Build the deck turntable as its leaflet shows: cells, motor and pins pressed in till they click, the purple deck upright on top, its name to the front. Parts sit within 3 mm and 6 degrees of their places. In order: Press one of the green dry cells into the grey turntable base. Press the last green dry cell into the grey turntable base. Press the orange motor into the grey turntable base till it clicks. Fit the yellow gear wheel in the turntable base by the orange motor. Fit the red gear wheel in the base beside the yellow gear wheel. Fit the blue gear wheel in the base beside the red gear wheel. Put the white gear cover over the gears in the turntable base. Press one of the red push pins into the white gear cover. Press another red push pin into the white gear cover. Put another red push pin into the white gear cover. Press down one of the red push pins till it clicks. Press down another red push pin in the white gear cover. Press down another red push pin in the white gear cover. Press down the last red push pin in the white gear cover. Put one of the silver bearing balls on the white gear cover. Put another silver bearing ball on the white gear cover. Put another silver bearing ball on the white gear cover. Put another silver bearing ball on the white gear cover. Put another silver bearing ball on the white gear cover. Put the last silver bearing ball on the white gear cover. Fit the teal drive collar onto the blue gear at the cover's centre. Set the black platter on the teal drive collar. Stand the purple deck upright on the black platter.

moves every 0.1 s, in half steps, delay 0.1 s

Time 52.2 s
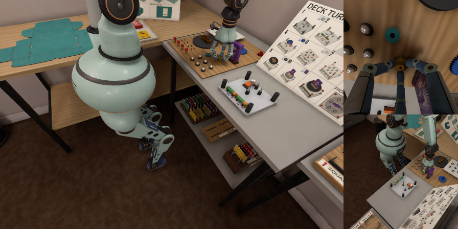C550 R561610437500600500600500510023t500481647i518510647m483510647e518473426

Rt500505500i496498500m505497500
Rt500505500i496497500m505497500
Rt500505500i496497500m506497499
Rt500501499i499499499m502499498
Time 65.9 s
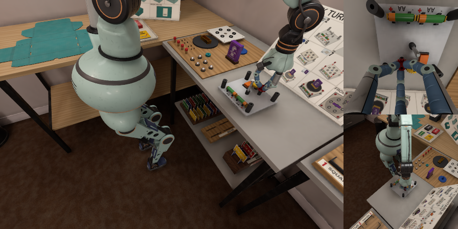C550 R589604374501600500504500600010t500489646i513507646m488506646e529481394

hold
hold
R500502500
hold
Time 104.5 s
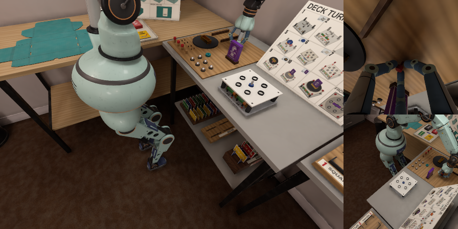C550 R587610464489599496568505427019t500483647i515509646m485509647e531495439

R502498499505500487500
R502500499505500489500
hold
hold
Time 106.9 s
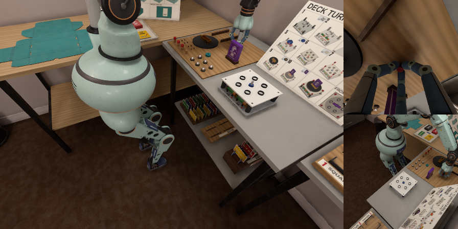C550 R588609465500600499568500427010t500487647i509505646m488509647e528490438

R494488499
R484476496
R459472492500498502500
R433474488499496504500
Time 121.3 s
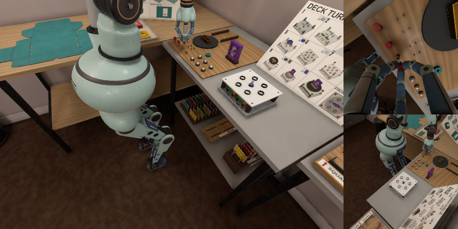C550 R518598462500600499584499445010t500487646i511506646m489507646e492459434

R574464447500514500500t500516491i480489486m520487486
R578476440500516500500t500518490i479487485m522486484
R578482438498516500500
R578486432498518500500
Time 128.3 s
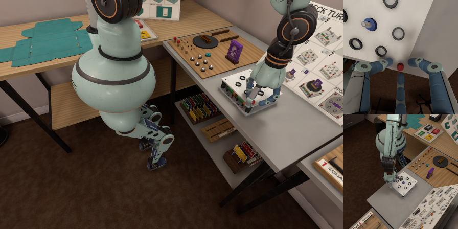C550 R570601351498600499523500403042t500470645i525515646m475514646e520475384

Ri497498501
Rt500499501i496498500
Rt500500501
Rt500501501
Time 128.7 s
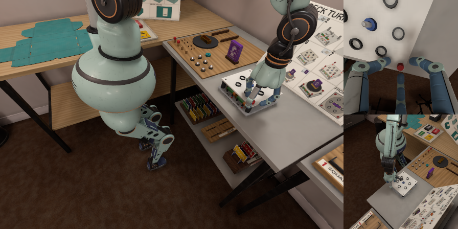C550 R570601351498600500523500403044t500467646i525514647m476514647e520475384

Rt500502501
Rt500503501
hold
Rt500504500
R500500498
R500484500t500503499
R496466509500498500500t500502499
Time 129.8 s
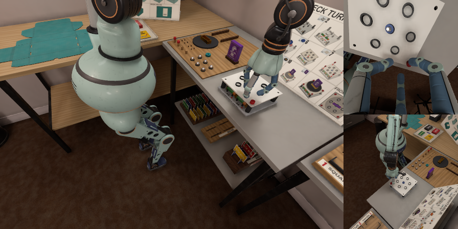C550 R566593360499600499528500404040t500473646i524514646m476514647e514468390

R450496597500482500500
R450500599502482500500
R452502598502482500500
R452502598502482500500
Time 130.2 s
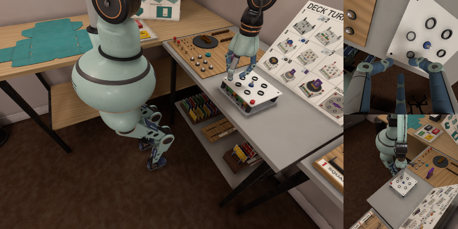C550 R556592381500600499541499409040t500473646i524514646m476514647e506461401

R453504596502482500500
R450506597502482500500
R450506597501482502500
R452508598501482502500
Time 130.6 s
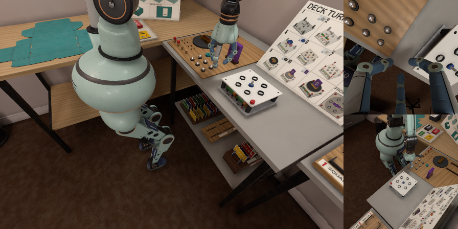C550 R545593402500600499553499415039t500473646i524514646m476514647e498457410

R455508596502482500500
R452510598502484500500
R450510599502482500500
R450510597502482500500
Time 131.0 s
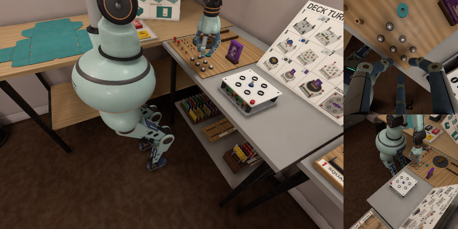C550 R535595424500600498564499423039t500473646i524514646m476514647e494456417

R452512600502482500500
R452512600504482501500
R452512600504482501500
R452514598502482500500
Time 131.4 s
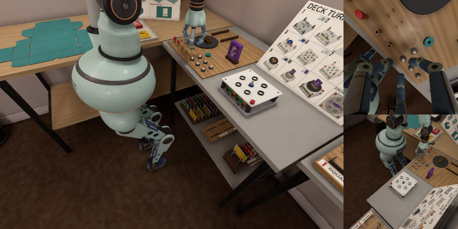C550 R524597445500600498574499433039t500473646i524514646m476514647e492456425

R453516596501484502500
R453518594501484502500
R464518576502486500500
R475516554504490501500
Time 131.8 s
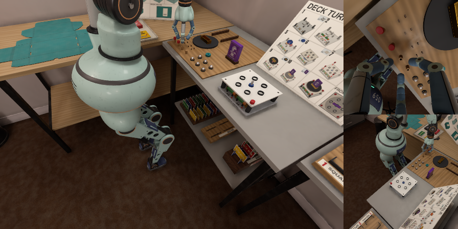C550 R514600466500600498582499443039t500473646i524514646m476514647e491459436

R487510528
hold
hold
R500500500500500500500
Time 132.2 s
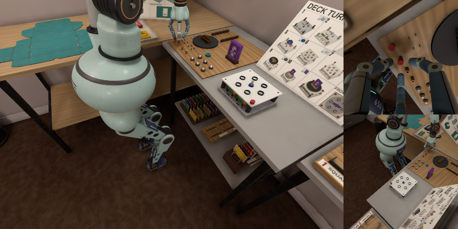C550 R510602473500600500585500447039t500473646i524514646m476514647e491461441

hold
hold
hold
R501512502t500505500i496498500m505497499
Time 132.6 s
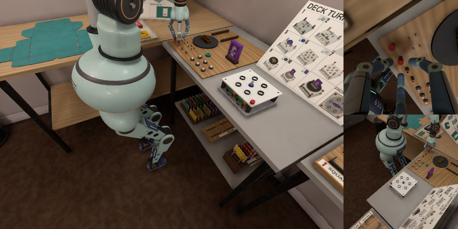C550 R510602473500600500585500447039t500473646i524514646m476514647e491461441

R501524502
R500526502t500505500i496498500m505497500
R500520500t500505500i496497500m504497500
Rt500504500i496497500m504498500
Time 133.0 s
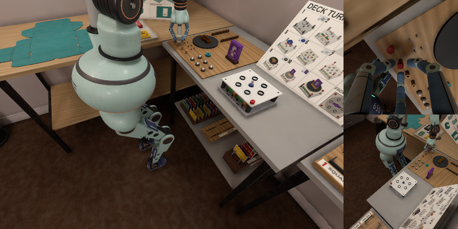C550 R510607474500600499585500447029t500479646i520512646m481511647e493464444

R500502500t500505500i496497500m504497500
Rt500505500i496498500m504497500
Rt500505500i496498500m504497500
Rt500505500i496498500m505498500
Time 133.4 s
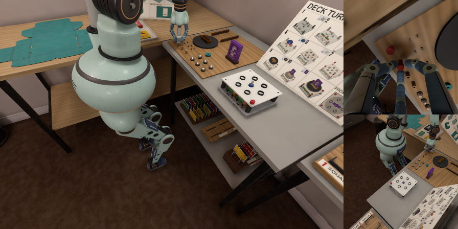C550 R510608474500600500585500447017t500485646i516509647m486508647e494465445

Rt500501500i496498500m502499500
Rt500499500i496498500m500500499
Rt500501500i499500500m502499499
Rt500509496i492495495m511494494
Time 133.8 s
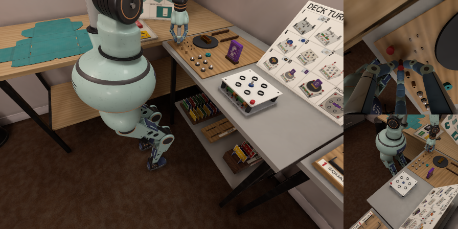C550 R510608474500600500585500447014t500485647i512507647m487508647e494464445

Rt500515493i485491490m518490490
R500498500t500515492i484491489m518489489
R500480500i484491490
R503458497
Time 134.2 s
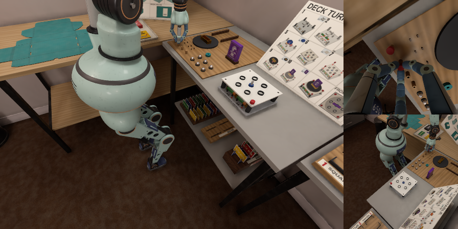C550 R510607474500600499585500447010t500488646i511506646m488507646e494464445

R518442477
R537438457498498500500i485491491
R551450438498496500500i484491490m519489488
R562466426500494500500t500516491i482490488m521488486
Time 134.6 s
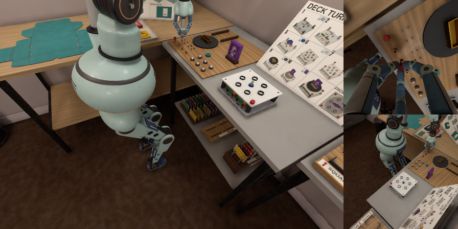C550 R516595467501600499585499448010t500488646i511506646m488507646e489458434

R568476419500494500500t500518489i480488486m523486484
R569482417498494500500t500519489i479488485m524486483
R571488418498494500500
R570492420498494500500
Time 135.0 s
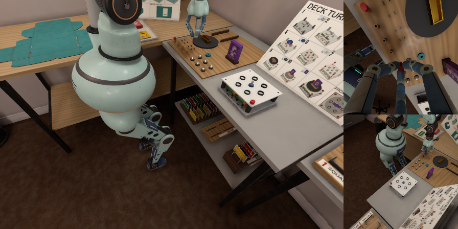C550 R530590450500600500588500452009t500488646i511506646m489507646e489455424

R571494416498494500500
R569496417498494500500
R571498416497494497500
R571498416497494497500
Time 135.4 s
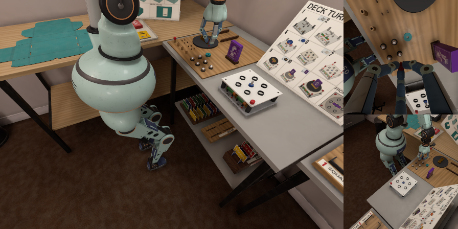C550 R545588432500600501590501456009t500488646i511506645m489507646e494456419

R571500416498494500500
R569502416498496500500
R571504418498496500500
R568504419498494500500
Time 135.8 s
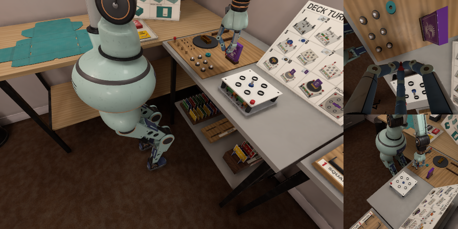C550 R560588414500600500591500459009t500488646i511506645m489507646e502459414

R571504416499494498500i478488485m523485483
R569506417499494498500
R569508417498494500500
R569508417498494500500
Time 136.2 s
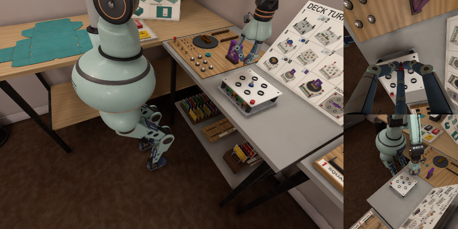C550 R575589395500600500593500464009t500488646i511507645m488507646e512465407

R568510419499494498500t500517491i481489488m521486486
R568512419499494498500t500515492i483490489m520487487
R568514421498496500500t500517491i481489488m521486486
R563518424498496500500t500519489i479488485m524485483
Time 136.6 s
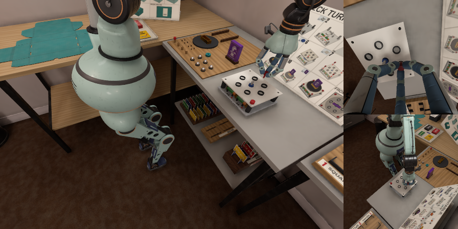C550 R590591377500600500595500468010t500488646i511506646m488507646e522474398

R549522442500496498500
R534520461
R517512481499498498500t500516491i482490488m521487486
Rt500513493i485492491m517489489
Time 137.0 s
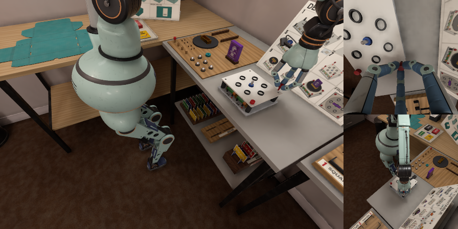C550 R600595366500600501595500470009t500488646i511506645m488507646e531485390

hold
hold
R500502500
R500506500498502501500
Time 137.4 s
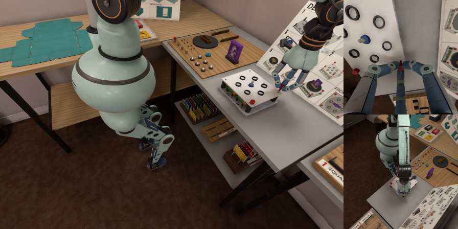C550 R600596366500600500596500471010t500488646i511506646m488507646e531485390

R500508500
R500508500500500500500
R498508500
R498508500
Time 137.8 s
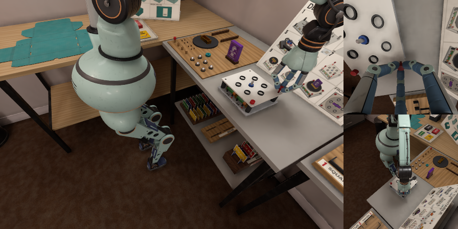C550 R600597366500600499596500470010t500488646i511506646m488507646e532486390

R500510500
R500512500
Rt499515492m518488488
Rt499516491i482490489m520487487
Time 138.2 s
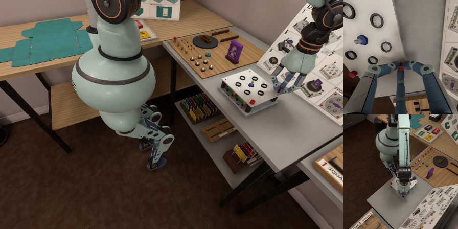C550 R600599366500600499596500470010t500488646i511507645m488507646e532487390

Rt499518490i480489487m523486485
Rt499519489i479488486m524485483
Rt499519489
R500508500t499519489
R500514500
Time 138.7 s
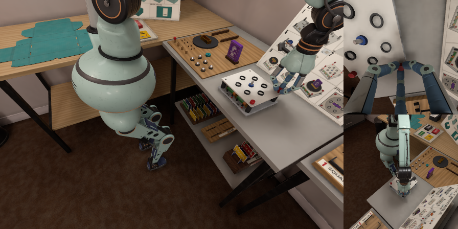C550 R600599366500600499596500470009t500488646i511506645m488506646e532487390

R500518500
R500520502
R500518502
hold
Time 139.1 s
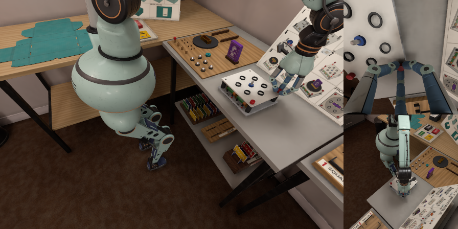C550 R600600366500600499596499470009t500488646i511506645m488507646e533488390

R500508500t500518490i478487485m524486484
R500502500
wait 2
Rt500514492i483490489m519489488
Rt500505498i494496497m507496497
Rt500499500i501500500m499500500
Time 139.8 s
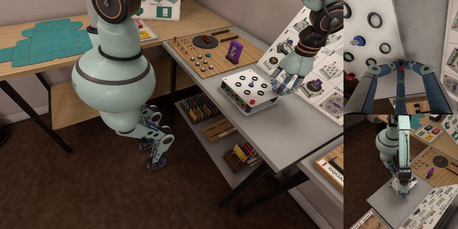C550 R600601366500600499596500470011t500488646i512507646m488507647e533488390

Rt500497500i503502500m497501500
Rt500495500i504502500m496502500
Rt500485500i512507500m488507500
Rt500483500i510506501m487508500
Rt500484500m492505500
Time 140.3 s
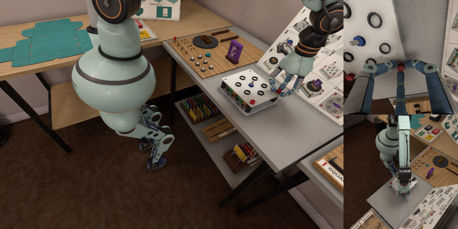C550 R600601366500600499596500470028t500479646i519511646m480511646e533488390

Rt500489500m498501500
Rt500494501
hold
Rt500499501
Rt500501501
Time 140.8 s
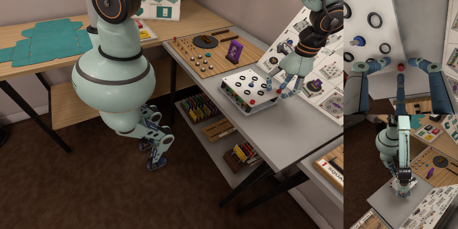C550 R600601366500600499595500470043t500467646i524514647m476514646e533488390

Rt500502501
Rt500503501
Rt500503501
Rt500504501
hold
R502500500t500504500
R502486500
R497470505
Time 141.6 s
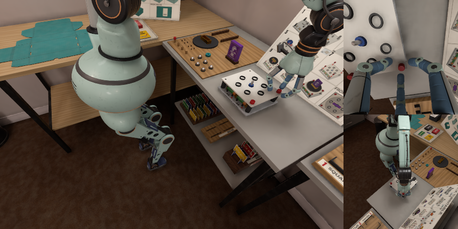C550 R600600366499600499595500470040t500472648i524514647m476514646e533488390

R477464529t500500499
R456468555
R443478569
R437488578
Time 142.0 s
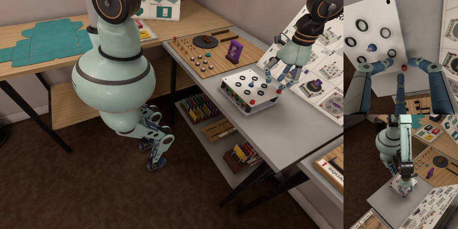C550 R595594372500600499595499470039t500473647i524514647m476514646e527480394

R436494580
R436496580
R436500580
R436502580
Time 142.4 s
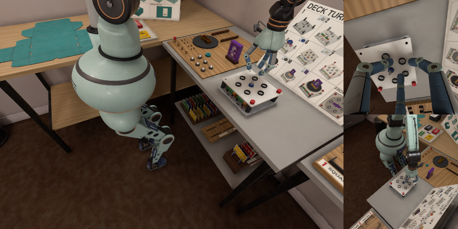C550 R581592390501600499596499470039t500473646i524514647m476514646e518470403

R436502580
R434502579
R434504581
R436506580
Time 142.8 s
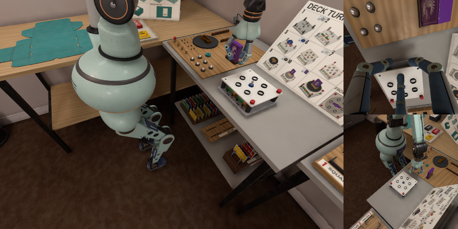C550 R566592407501600498596499470039t500473646i524514647m476514646e509463411

R436506580
R434506581
R434506581
R436508581
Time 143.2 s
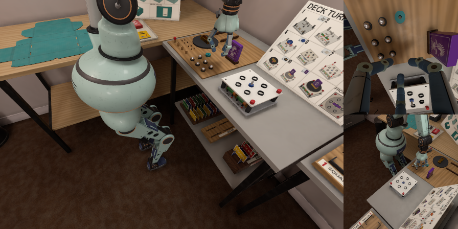C550 R552594425501600498596499470039t500473646i524514647m476514646e502460418

R436508580
R436508581
R436510581
R434510579
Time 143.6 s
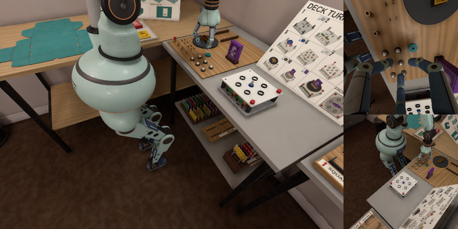C550 R538595443501600498596499471039t500473646i524514647m476514646e497458424

R436510580504500501500
R436512581
R436512580
R436512581501500502500
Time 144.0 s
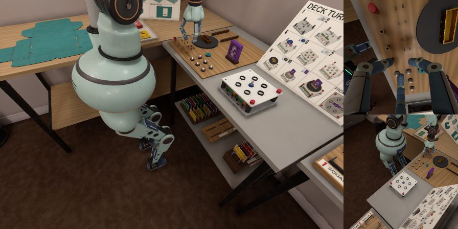C550 R524598460501600499596499471039t500473646i524514647m476514646e493459432

R436514581
R439516576
R450516562
R468514542
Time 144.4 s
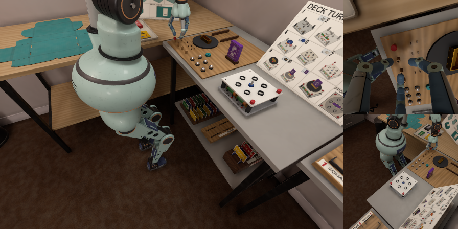C550 R510601478501600499596499471039t500473646i524514647m476514646e490461442

R485508521
R496502507
hold
hold
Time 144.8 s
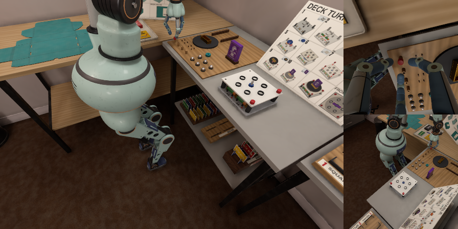C550 R506602484501600499596499471039t500473646i524514647m476514646e489463446

R500512500t500505500i496497500m504498500
R500524500
R500526500t500505500i496497500m504498500
R500520500t500505500i496498500m504498500
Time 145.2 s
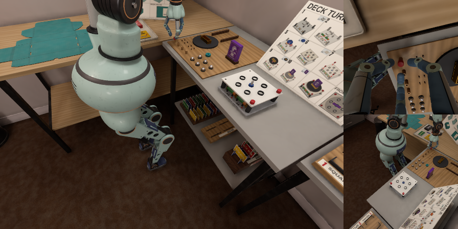C550 R505605484500600499596500471033t500476646i521512647m478512646e490465448

R500510500t500504500i496498500m504498500
Rt500505500i495498500m504498500
Rt500505500i495497500m504498500
Rt500505500i495497500m504497500
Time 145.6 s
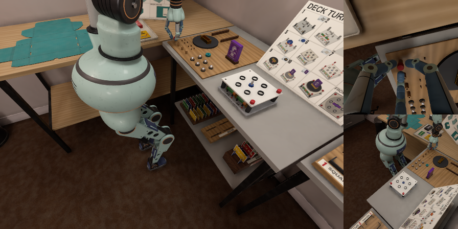C550 R505608484500600499596500471022t500482646i517510647m483510646e491466450

Rt500505500i495497500m504497500
Rt500502500i495497500m504497500
Rt500499500i500500499m504498500
Rt500505498i494496497m505498498
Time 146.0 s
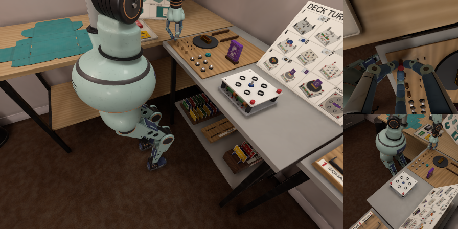C550 R505608484500600500596500471013t500486647i512507648m487507647e491466450

Rt500513494i485491491m513493492
Rt500516492i481489488m516491489
R500498500
R500480500t500514493i482490489
